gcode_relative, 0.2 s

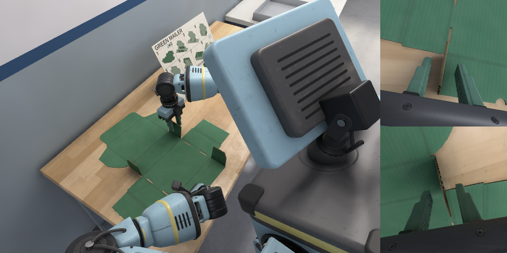R 622 -103 62, -14 -1 -99, 3 -100 1, 36. L 392 133 47, 60 0 -80, 1 -100 0, 36. Base. Camera 134 380 834, 42 -51 -75, -77 -64 0

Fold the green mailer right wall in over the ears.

T2 G91 G1 X-2.1 Y-0.2 Z0.0 A-0.1 B-0.3 C0.0 S35.7
